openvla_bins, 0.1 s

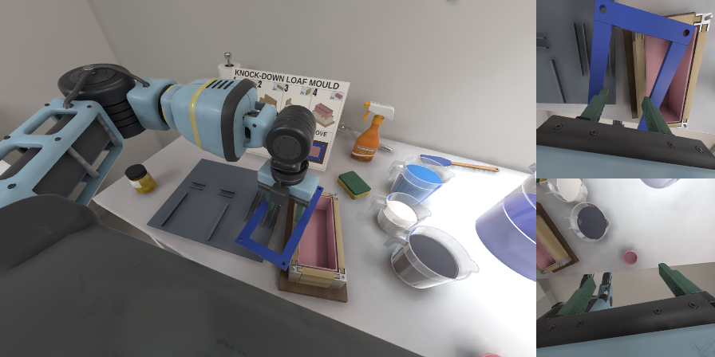R 416 114 163, 0 68 73, 94 25 -23, 110. L 39 74 452, 1 69 73, 87 35 -34, 59. Base. Head 20 47. Camera 509, 0 -69 -73

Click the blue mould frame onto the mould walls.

128 128 128 128 128 128 255 141 130 126 127 118 118 158 128 128 128 128 128
